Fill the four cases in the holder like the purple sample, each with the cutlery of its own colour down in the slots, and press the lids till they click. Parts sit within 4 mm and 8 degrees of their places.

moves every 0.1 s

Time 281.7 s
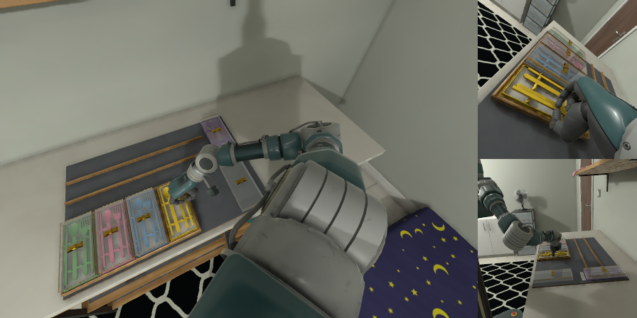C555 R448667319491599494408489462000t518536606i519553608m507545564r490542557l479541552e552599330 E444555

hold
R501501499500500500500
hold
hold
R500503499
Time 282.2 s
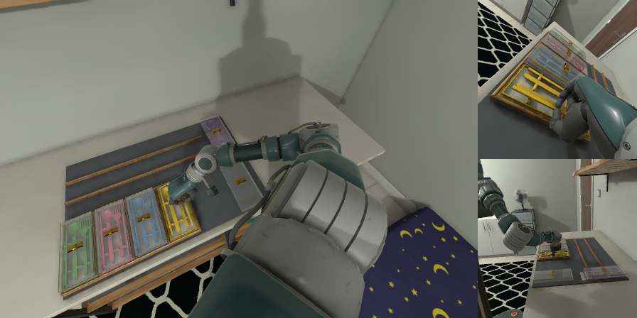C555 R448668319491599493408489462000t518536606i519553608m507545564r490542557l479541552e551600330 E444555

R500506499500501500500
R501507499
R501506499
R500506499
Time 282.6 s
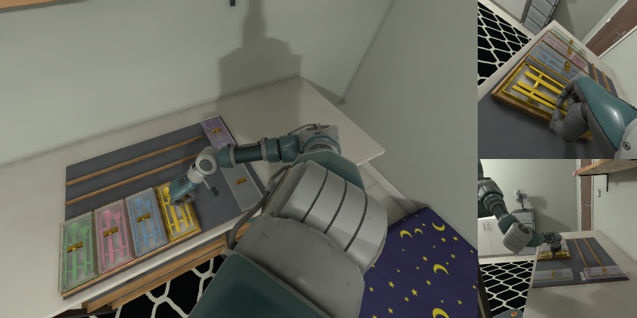C555 R448670319491599493408489463000t518536606i519553608m507545564r490542557l479541552e551601329 E444555

R500506498
R500504498
hold
R500501499
hold
Rt500503499i500497499
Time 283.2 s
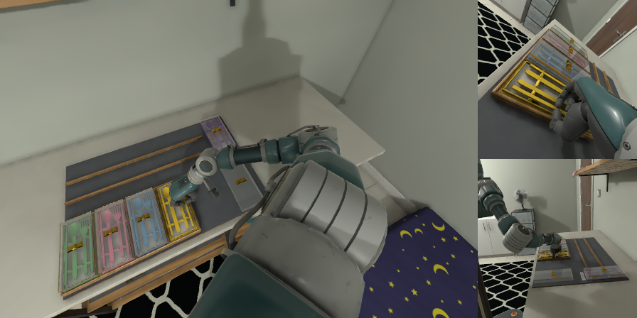C555 R448671319491599493408489463000t518536606i519553608m507545564r490542557l479541552e551601329 E444555

Rt500501500i500499500
Rt500499500i500501500
Rt500498500i500502500
Rt500498500i500502500
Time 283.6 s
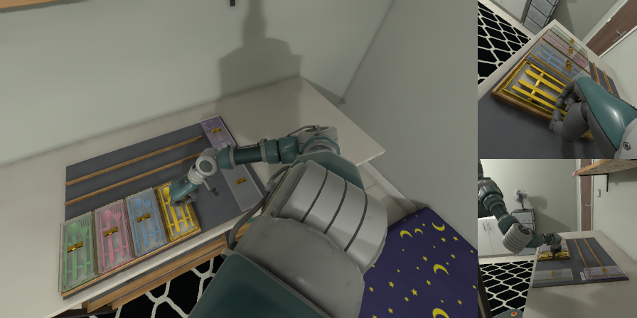C555 R448671319491599493408489463000t517535606i519554608m507545564r490542557l479541552e550601329 E444555

Rt500497500i500503500
Rt500496501i499504500
Rt500496500i499504500
R500500499i499504501
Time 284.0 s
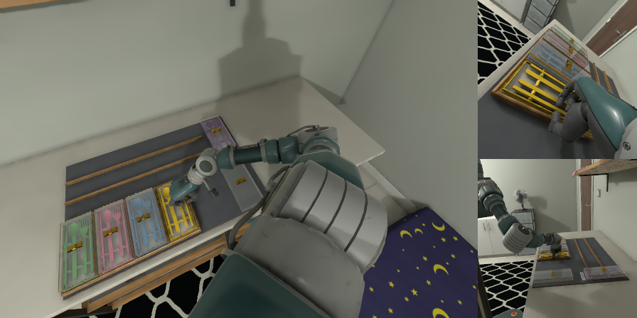C555 R448671319491599493408489463004t517532606i519557607m507545564r490542557l479541552e550601329 E444555

R502494500500502500500
R505488501501505500500t500501500i500503501
R513486505501511499500t500503500m500500501
R520489508501516498500m500499505r500500502l500499502
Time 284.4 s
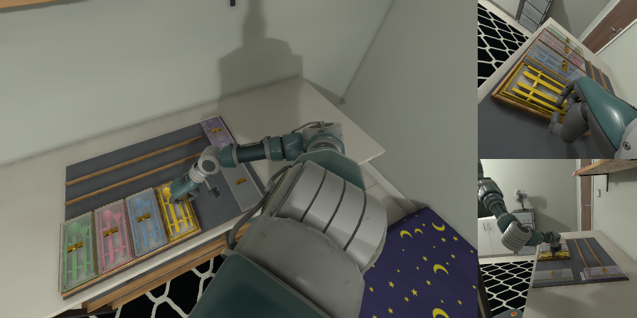C555 R451668320491599495405490470006t517532606i518560608m507545564r490542557l479541552e554597330 E444555

R524493509501519499500m500499507r500497504l500499505
R524495509501519499500m500499507r500498506l500499505
R524496509500519499500r500500504
R523497509500519498500m500500503r500501503l501499502
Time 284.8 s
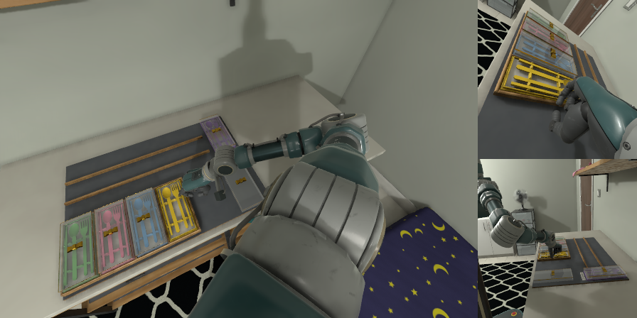C555 R460665325491600498401491495004t517533606i519561608m507543573r490540563l478539557e564590329 E444555

R523498509500520498500t500500501r500500502l501500502
R523498509500520498500r500500502
R524498509500520499500l500500501e525502475
R524499509501520498500r500500501
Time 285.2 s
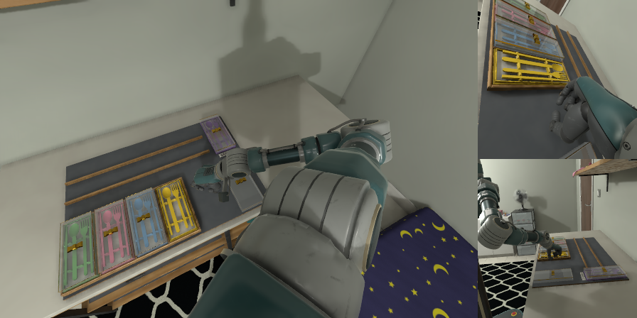C555 R469663329493600499403493522004t517533607i519561608m507543574r490541565l479539559e574590321 E444555

R524500509501520498500
R523500510500519498500
R523500510500519498500
R523500510500519498500
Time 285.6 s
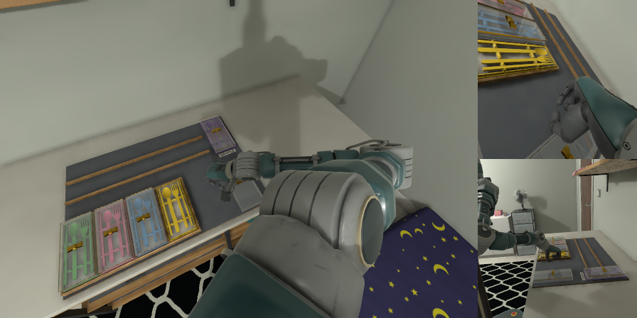C555 R479663334495600501412495548004t517533607i519561608m507543574r490540566l479539559e581594308 E444555

R523501509500519498500
R523501509499519498500
R523501509499520498500
R523501509500520499500
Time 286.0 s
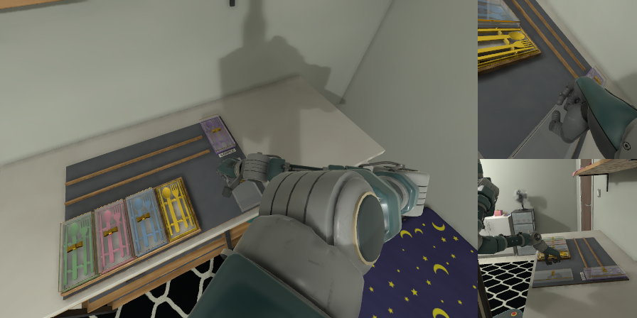C555 R489662338497600501429498570004t517533607i519561608m507543574r490540566l479539559e585599295 E444555

R523502508500519499500
R522503508499518498500
R519505508499517498500
R515506507500514499500
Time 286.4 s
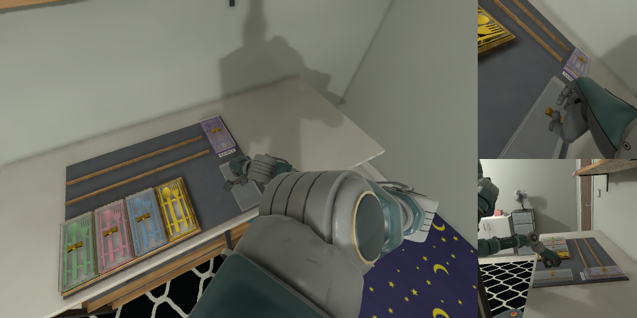C555 R498663342499600500449499586004t517533607i519561608m507543574r490540566l479539559e585604285 E444555

R508504504500508499500
R502502501
hold
hold
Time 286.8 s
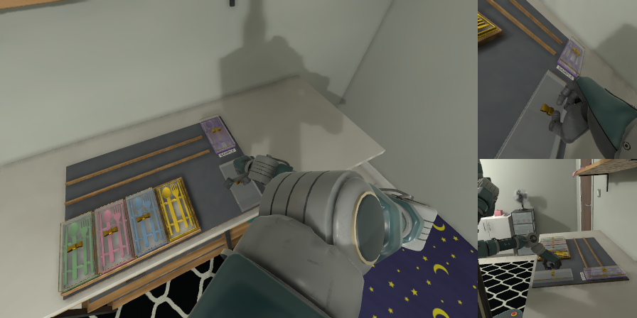C555 R500664343500600500456500590004t517533607i519561608m507543574r490540566l479539559e584605282 E444555

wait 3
R499500500
hold
R499501500
hold
hold
